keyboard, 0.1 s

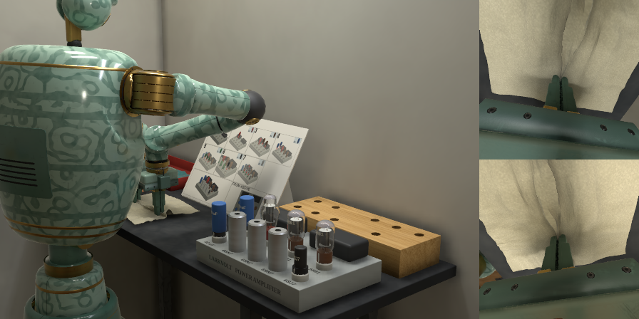R -236 610 1865, 1 100 0, 81 -1 59, 2. L -322 610 1988, 1 100 -1, -81 0 -59, 2. Base. Camera 624, 0 24 97, 100 0 0

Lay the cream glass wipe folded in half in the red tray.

R> r4 z2 L> r4 z2
